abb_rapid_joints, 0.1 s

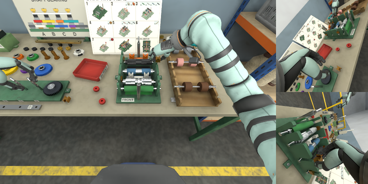R joints 67 38 -24 98 98 -96 -18, 597 -87 135, 44 -1 -90, 0 100 0, 16, tips 13 24 104, 17 52 105, 3 53 106. L joints 111 124 -89 132 121 -61 23, 413 348 190, -1 0 -100, -90 43 0, 25, tips 12 -21 104, 18 -59 106, 3 -59 105. Torso joints 160. Base. Head 0 42. Camera 197 1 460, 56 0 -83, 0 -100 0
T_ROB_R: MoveAbsJ [66.5,38.2,-23.5,97.6,98.2,-96.0,-17.7], vmax, fine, tool0;
T_ROB_R: g_MoveTo 16.4;
T_ROB_R: Set_thumb [12.8,23.7,104.4];
T_ROB_R: Set_index [17.3,52.5,105.4];
T_ROB_R: Set_middle [3.1,52.9,105.7];
T_ROB_L: MoveAbsJ [110.9,123.6,-89.4,131.9,120.9,-61.3,23.1], vmax, fine, tool0;
T_ROB_L: g_MoveTo 25.4;
T_ROB_L: Set_thumb [12.1,-20.7,104.1];
T_ROB_L: Set_index [18.3,-58.8,105.7];
T_ROB_L: Set_middle [3.3,-58.6,105.0];
Set_torso [159.5];
Set_base [0.0,0.0,0.0];
Set_head [0.1,42.0];

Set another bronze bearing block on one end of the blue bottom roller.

T_ROB_R: MoveAbsJ [66.0,38.1,-23.2,97.7,97.7,-95.5,-18.6], vmax, fine, tool0;
T_ROB_R: g_MoveTo 1.8;
T_ROB_R: Set_thumb [13.7,35.6,101.0];
T_ROB_R: Set_index [17.0,44.1,102.6];
T_ROB_R: Set_middle [3.3,49.5,104.0];
T_ROB_L: g_MoveTo 25.5;
T_ROB_L: Set_thumb [12.2,-20.6,104.1];
T_ROB_L: Set_index [18.3,-58.9,105.7];
T_ROB_L: Set_middle [3.3,-57.9,105.0];
Set_head [0.0,41.9];
